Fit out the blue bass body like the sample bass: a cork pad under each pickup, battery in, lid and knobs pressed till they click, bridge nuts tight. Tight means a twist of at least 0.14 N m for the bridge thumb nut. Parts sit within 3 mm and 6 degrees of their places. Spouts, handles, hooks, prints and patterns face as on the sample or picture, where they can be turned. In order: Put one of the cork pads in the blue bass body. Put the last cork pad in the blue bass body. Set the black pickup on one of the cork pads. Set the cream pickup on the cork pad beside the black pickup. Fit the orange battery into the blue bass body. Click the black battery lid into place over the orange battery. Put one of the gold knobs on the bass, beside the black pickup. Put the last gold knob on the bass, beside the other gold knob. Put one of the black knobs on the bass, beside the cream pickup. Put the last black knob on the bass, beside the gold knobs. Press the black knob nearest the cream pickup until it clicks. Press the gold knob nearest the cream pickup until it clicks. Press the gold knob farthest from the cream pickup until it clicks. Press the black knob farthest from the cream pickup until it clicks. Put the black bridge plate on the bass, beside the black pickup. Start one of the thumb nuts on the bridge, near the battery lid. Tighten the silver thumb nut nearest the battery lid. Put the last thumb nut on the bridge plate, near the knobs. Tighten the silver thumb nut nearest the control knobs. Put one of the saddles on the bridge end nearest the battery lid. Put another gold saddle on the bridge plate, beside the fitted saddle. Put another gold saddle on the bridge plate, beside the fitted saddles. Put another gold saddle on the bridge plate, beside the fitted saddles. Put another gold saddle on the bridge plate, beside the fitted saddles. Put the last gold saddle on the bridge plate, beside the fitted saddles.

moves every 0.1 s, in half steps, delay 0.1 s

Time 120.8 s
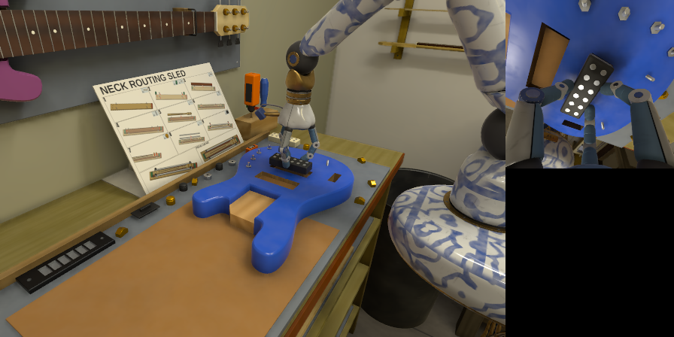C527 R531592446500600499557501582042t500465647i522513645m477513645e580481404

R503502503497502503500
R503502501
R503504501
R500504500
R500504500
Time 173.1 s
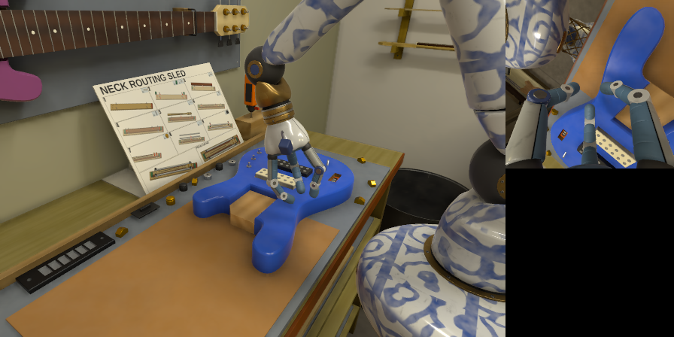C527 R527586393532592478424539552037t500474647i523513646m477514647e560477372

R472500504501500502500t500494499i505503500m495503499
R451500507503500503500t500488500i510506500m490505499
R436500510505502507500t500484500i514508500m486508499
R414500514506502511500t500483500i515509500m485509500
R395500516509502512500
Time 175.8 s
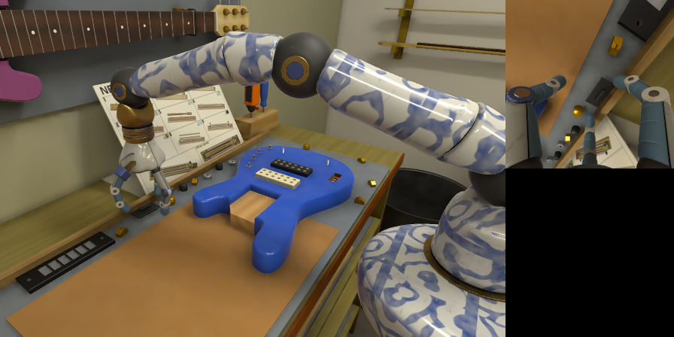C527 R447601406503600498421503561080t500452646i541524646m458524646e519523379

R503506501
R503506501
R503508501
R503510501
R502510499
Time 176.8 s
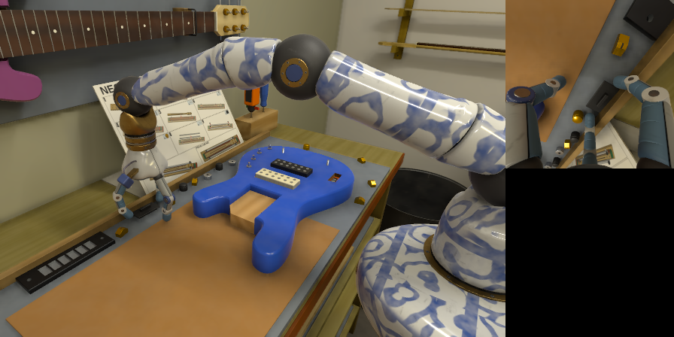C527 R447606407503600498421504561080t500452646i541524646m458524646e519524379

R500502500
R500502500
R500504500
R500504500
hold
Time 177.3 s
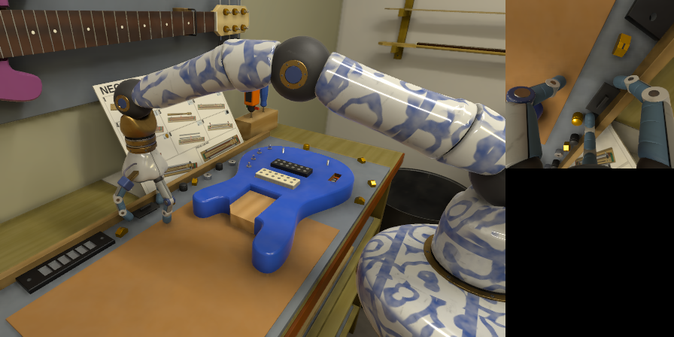C527 R447607407503600498421503561080t500452646i541524646m458524646e519525379

hold
hold
Ri501500500
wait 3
R502498499
Rm499499500
R500498500
hold
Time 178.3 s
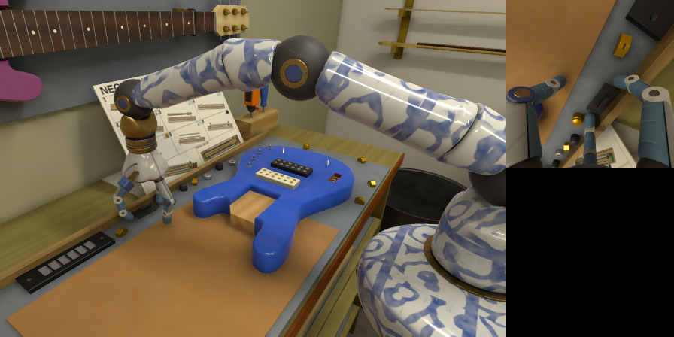C527 R448607407503600498421503561080t500452646i542524646m458524646e519524379

Rm500501500
hold
Rt500503500i497499500m503499500
Rt500508500i493496500m507496500
Rt500501500i498499500m502499500
Rt500505499i494496499m507496499
Rt500503500i497498500m503498500
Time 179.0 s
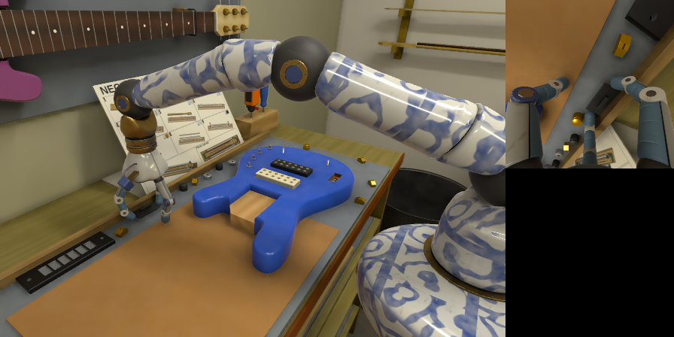C527 R447607407503600498421503561072t500456646i538522646m462522646e519524379

Rt500505500i496498500m504498500
Rt500504501i501501501m499501501
Rt500501500i497499500m503499500
Rt500503499i493496499m507496499
Rt500506498i488494497m512494497
Rt500507498i488494497m512494497
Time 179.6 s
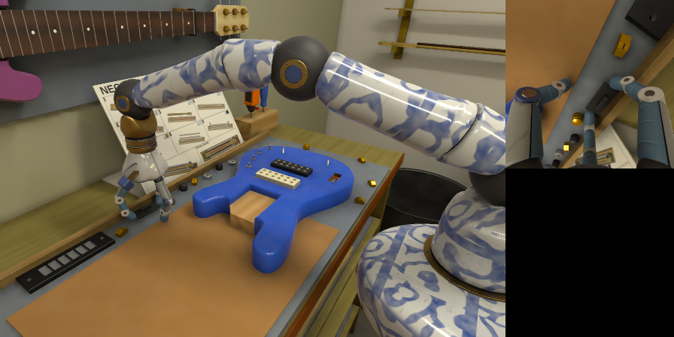C527 R447607407503600498421503561065t500461646i537520647m464520647e519524379

hold
Rt500502500
Rt500498501i492499499m508499499
R502500499t500496501i494500499m506500499
R506500494t500495502i496502501m503502501
R510500486m504502501
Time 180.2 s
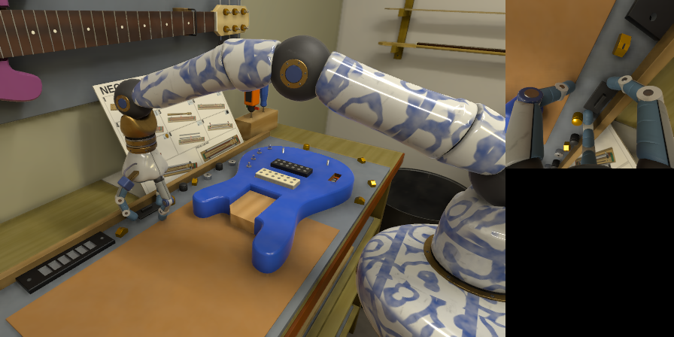C527 R448607407503600498421503561059t500466645i535517646m465517646e519524379

R512500481i494502501m505502501
R512500481m507501500
R511500483i493500500
R510500486i493498499m508499499
R505502492i492498499m509498499
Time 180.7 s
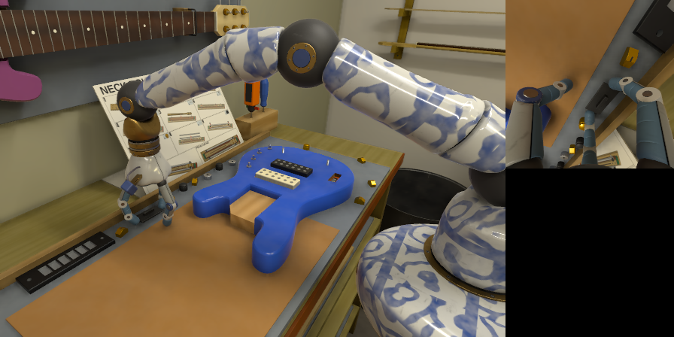C527 R450606402502600498421503561064t500463647i535521648m464521648e521518377

Ri491497498m510497498
hold
Ri490497498m511496498
Rt500497500i493499498m509498498
Rt500491500i498502499m503501499
Rt500489500i502504499m500503499
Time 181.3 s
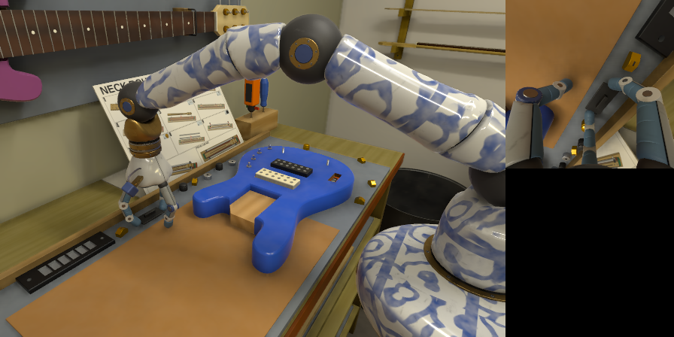C527 R451607401503600498421503561064t500461647i535520647m464520647e521517377

Rt500492500i502504499m499504499
Ri503504499m499504499
Ri503503499m498503499
Ri503502500m497502500
Ri503500501m496500501
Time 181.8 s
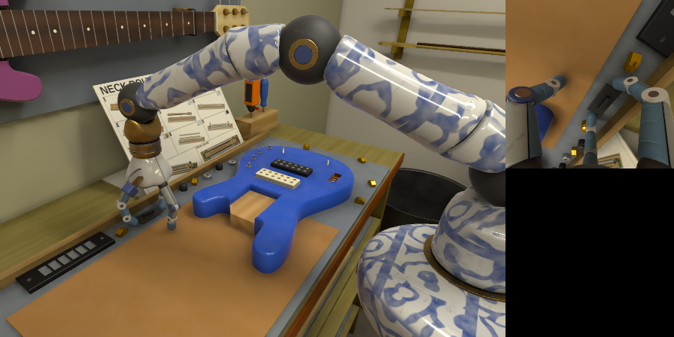C527 R451607401503600498421503561077t500452647i539525646m462525646e521517377

Ri502499501
R500498500
R500496500m499499500
R500492500
R500488500
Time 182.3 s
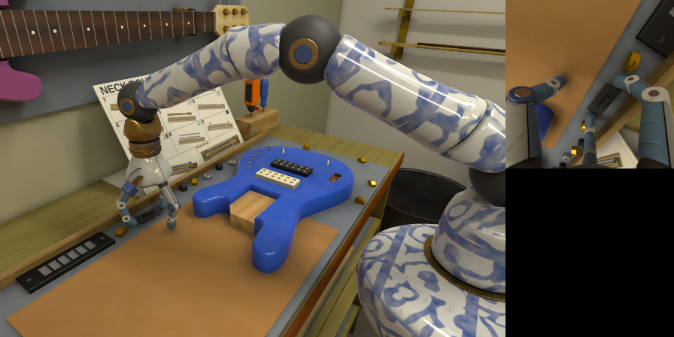C527 R451606401503600498421503561080t500452647i542524647m459524647e521517377

R500484500
R500482500
R500470500
R500456500
R500442500
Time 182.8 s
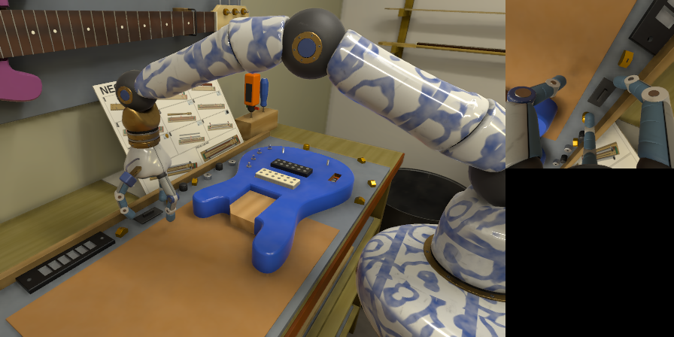C527 R451600401503600498421503561080t500452647i542524647m458524647e522515376

R500436500
R500444500
R500458500
R500478500
hold
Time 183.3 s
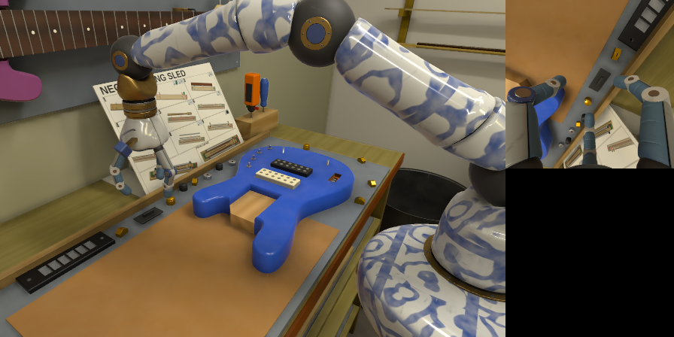C527 R451586401502600498421503561080t500452647i542524647m458524647e524510375

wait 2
Rt500496501i504502501m496502501
Rt500485502i513507502m487507502
Rt500475502i523513502m477513502
Rt500471499i525514499m475515499
Rt500482498
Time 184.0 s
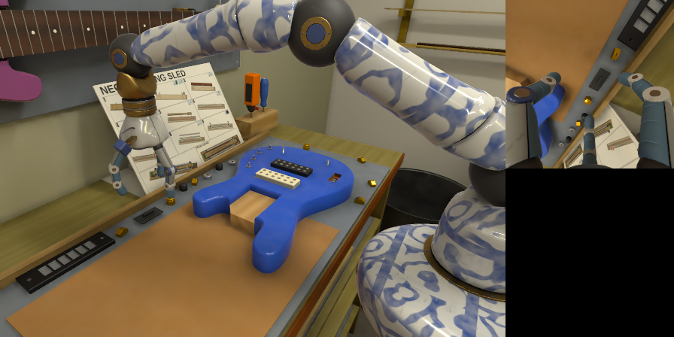C527 R451586401503600498421503561107t500438649i553531649m447530649e524510375

Rt500489497
Ri504502499
hold
Rt500501500i500500499
R499504503t500512501i494497500m505497500
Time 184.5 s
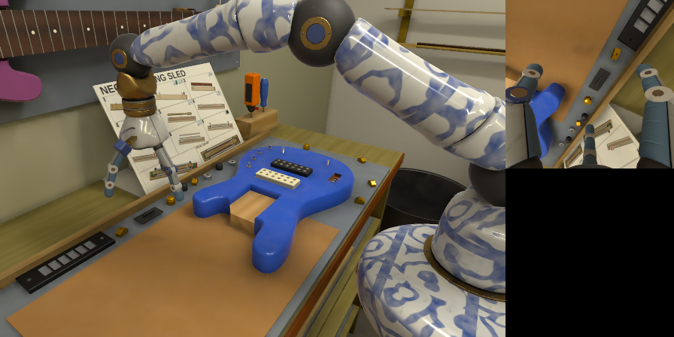C527 R451586401503600498421503561142t500417646i571541647m430541647e524510375

R496512506t500514501i490494500m509494500
R491524510t500512500i490494500m509494500
R483536512501500502500t500507499i490495499m509495499
R481544513503502503500t500505499i490495499m509495499
R485546512503502503500t500504500i490494500m509495500
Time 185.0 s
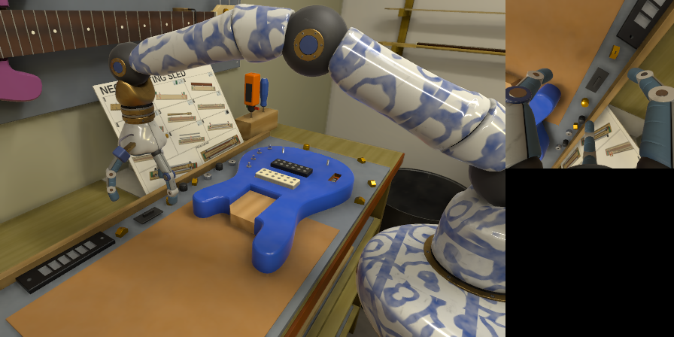C527 R449591403502600498421503561121t500432647i559534647m440534647e522515377

R490540508501500504500t500505500i489493500m510494500
R496528506t500506500i489493500m511494500
R499518503t500508500i489494500m510494500
R500516500t500508500i489494497m510494500
R500514500t500508500i489494493m510494495
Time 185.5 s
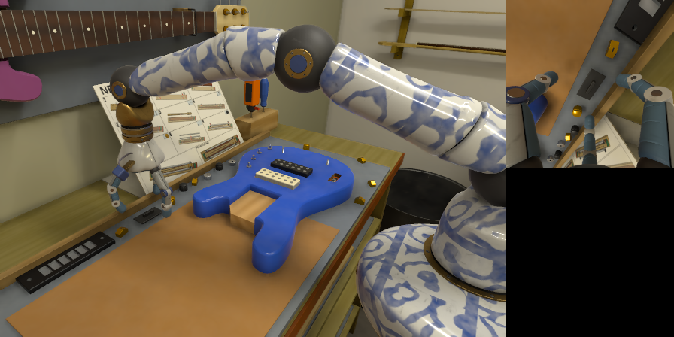C527 R446601405501600499421501561092t500441647i544525646m455526647e520521378

R500508500t500508500i490494490m510494492
R502504499t500509500i489494489m511494488
Rt500510497i490494492m511494490
Rt500512492i491494496m510494493
Rt500512489i492495499m509495497
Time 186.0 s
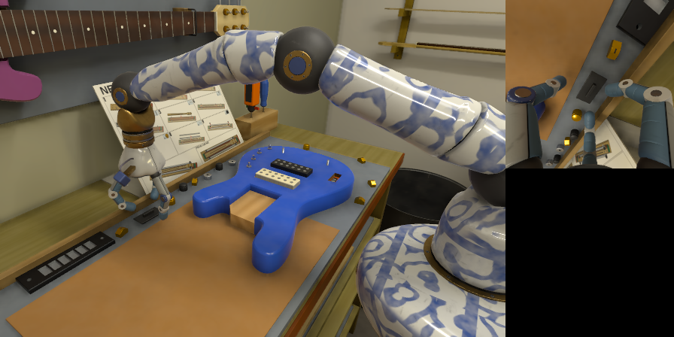C527 R446603405500600499421501561058t500454646i527516634m471517636e520521378

Rt500512489i491495500m509495499
Rt500510493i495498500m505497500
Rt500508497i495498500m505497500
Rt500506499m504498500
Rt500505500
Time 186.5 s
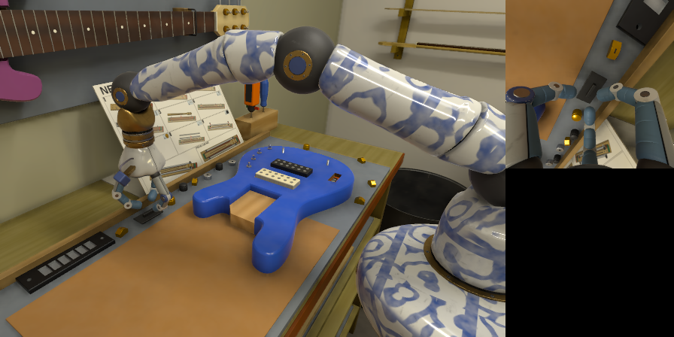C527 R446603405500600499421501561031t500471633i517510633m481511633e520521378

Rt500505500
Rt500507500
hold
Rt500501499i498499499m502499499
Rt500502498i496497497m505497497
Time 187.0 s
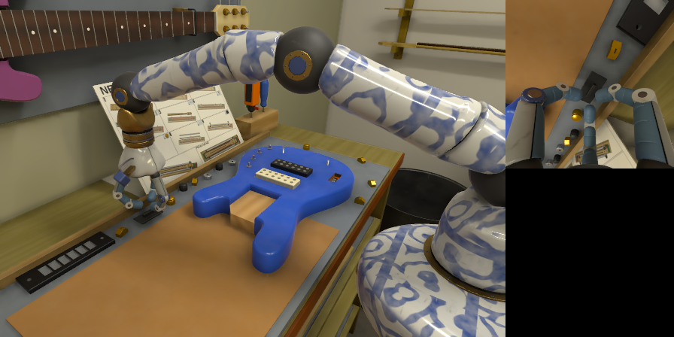C527 R446603405500600499421501561020t500481633i515509633m485509633e520521378

Rt500501500i500500499m500499500
Ri501500500m499501500
Rt500501501
Rm498501501
hold
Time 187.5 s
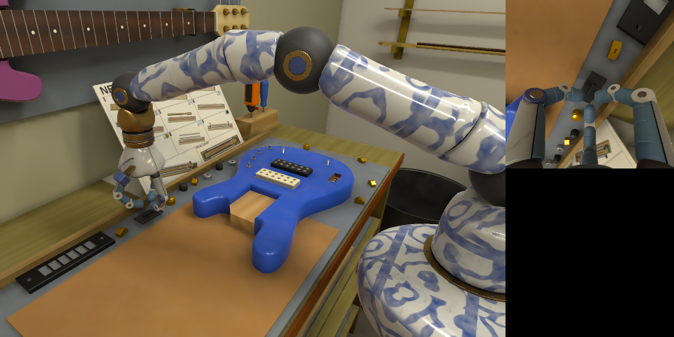C527 R446603405500600499421501561018t500482633i514508632m485509632e520521378

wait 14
R500500500
R498502501
R496504501502498499500
R496506501
R498506501501498502500
R500508500
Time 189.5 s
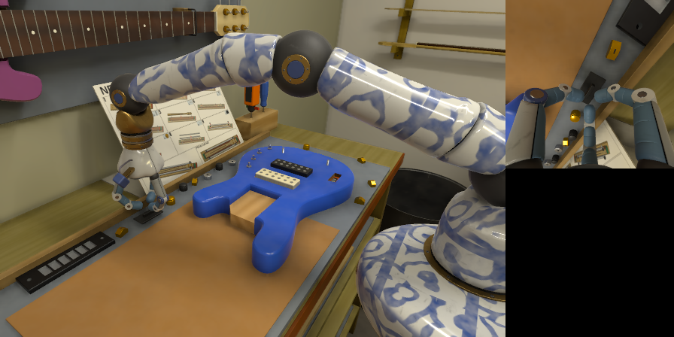C527 R446604405501600500420501561018t500483633i514508632m485509633e519522378

R500508500
R498510501
R500510500
R501510502
R500508500
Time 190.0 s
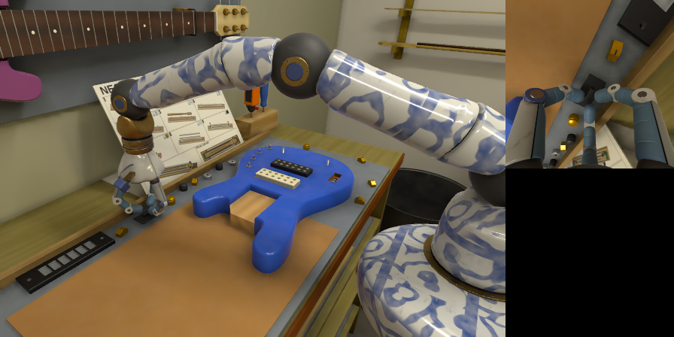C527 R445606405500600500420500560018t500483633i514508632m485509633e519523378

R500506500
R502504499
R502504499
R500504500
R500504500
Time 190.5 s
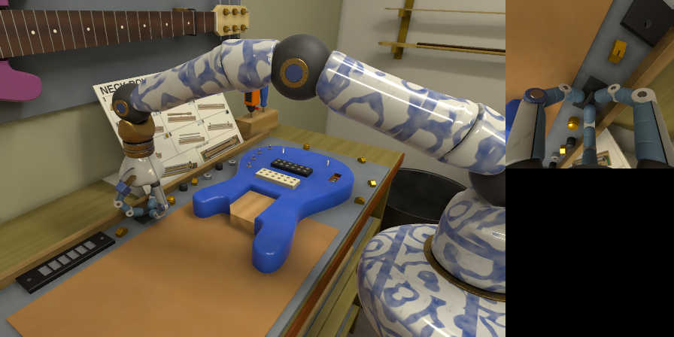C527 R446608405500600500420500560018t500483633i514508632m485509633e519524378

R500504500
hold
R500500500
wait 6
R500498500
Rm500501500
hold
Rm501500500
Rm500499500
Rt500503500i498499501m502498500
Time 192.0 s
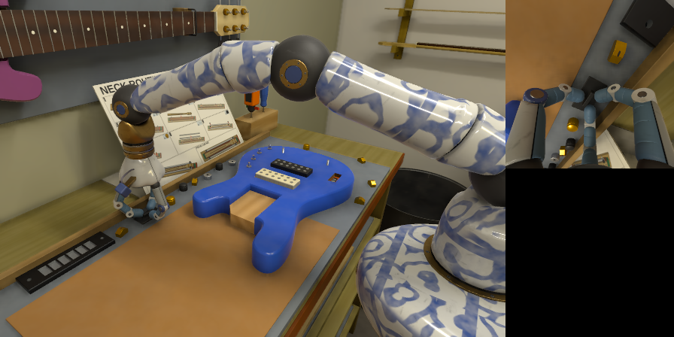C527 R445609405500600500420500560018t500483633i514508632m485509633e519524378

Rt500505500i496498501m504497500
Rt500505500i496498500
Rt500505500i495497500m505498500
Rt500499500i495497500m502499500
Rm500500499
Ri494496499m499500499
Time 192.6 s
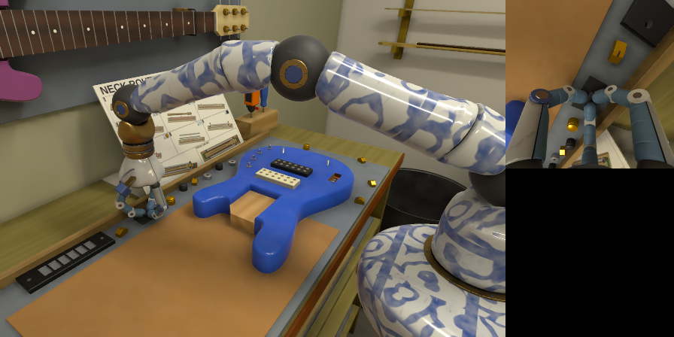C527 R445609405500600500420500560009t500487633i510506634m489507633e519524378

Ri494496499
Rt500503498i497498497m503498498
Rt500506497i496497495m506496497
Rt500508495i494496493m508495495
R500494500t500506496
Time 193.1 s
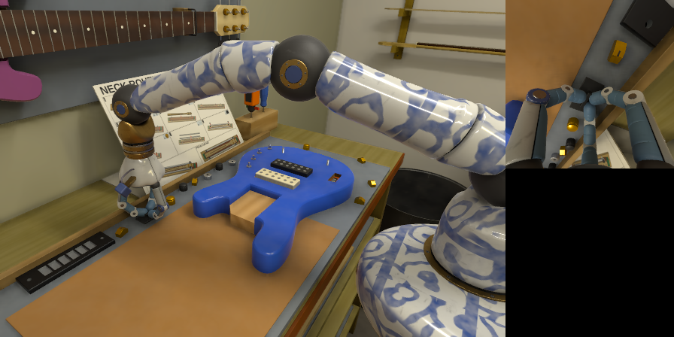C527 R445609405500600500420500560006t500486633i506505633m490505631e519524378

R500488500t500506497m505497497
R501480502
R504472501
R514458503
R529446509
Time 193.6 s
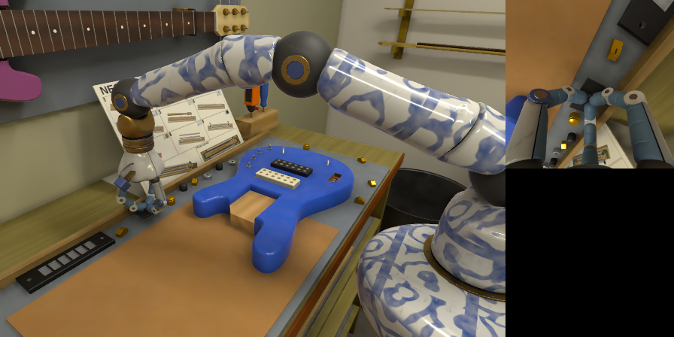C527 R446605406500600500420500560004t500487632i506505632m492505631e520522378

R559444517
R585450523
R604464528499500498500
R613480531
R618490532499498498500
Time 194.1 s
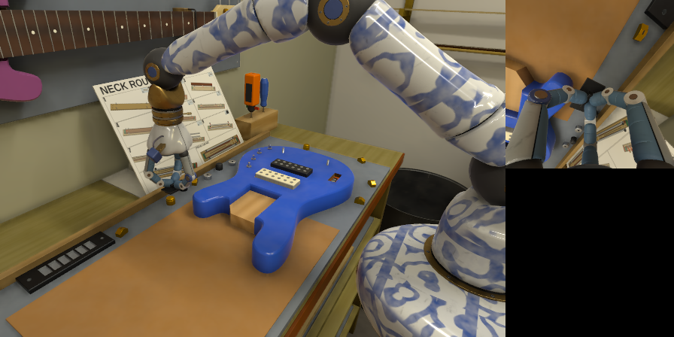C527 R463592410499600500420499560004t500487632i506505632m492505631e532501378

R618494532
R616498533
R616500533
R616500533
R618498532499498498500
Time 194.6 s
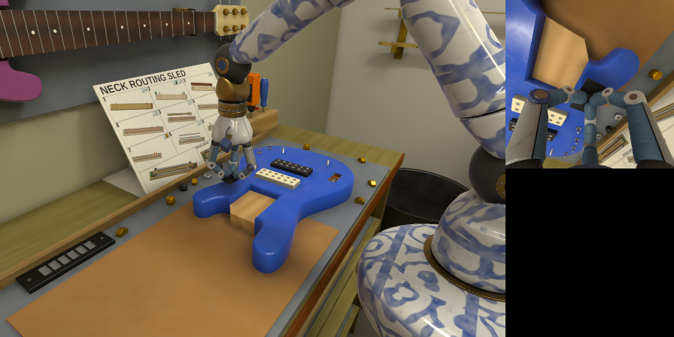C527 R492591418499600500419499559004t500487632i506505632m492505631e552485379

R618498532
R616498533
R613500531
R615500531
R611500532
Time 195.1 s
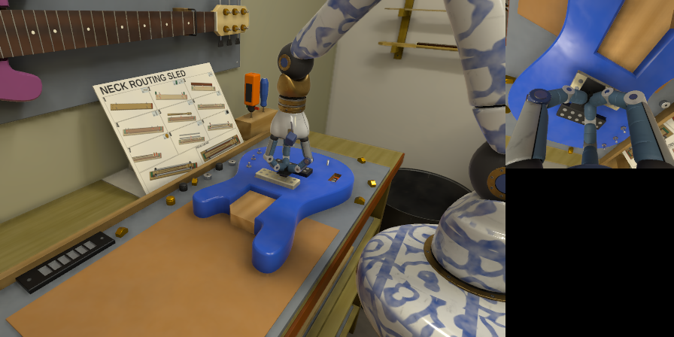C527 R527591427499600500419499559004t500487632i506505632m492505631e568477379

R604500528
R587502524
R571504519
R550506514
R529508509
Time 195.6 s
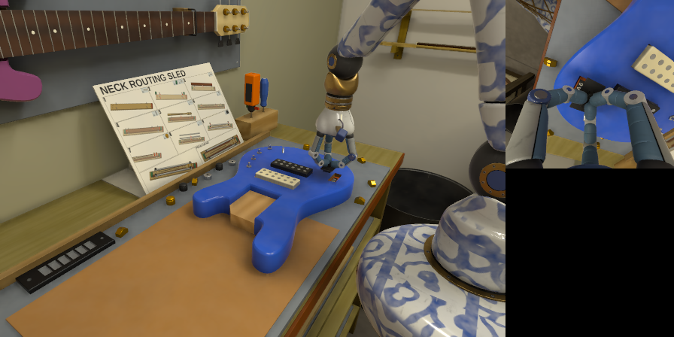C527 R553592434499600500419500559004t500487632i506505632m492505631e578474379

R512512504501498497500
R504514501
R500510500
R500506500
hold
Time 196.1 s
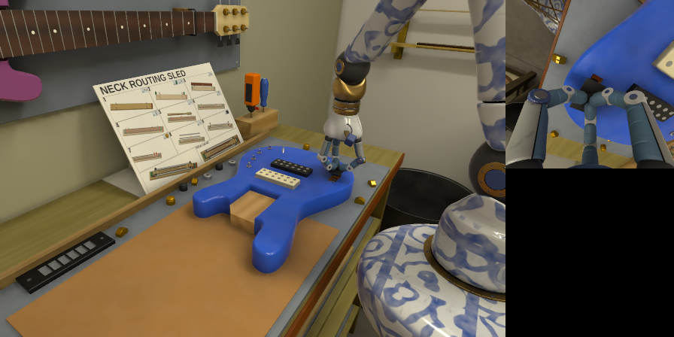C527 R557594435500600500418500558004t500487632i506505632m492505631e578475381

hold
R500500500
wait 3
R497500499501500502500
R495502498503500503500
R495504498506498504500
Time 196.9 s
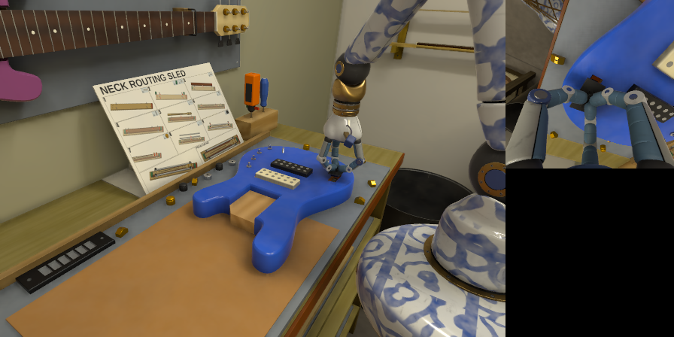C527 R557595435500600501418499558004t500487632i506505632m492505631e578475381

R492504496506498504500
R494504496504498505500
R497506499
R500506500
R500506500
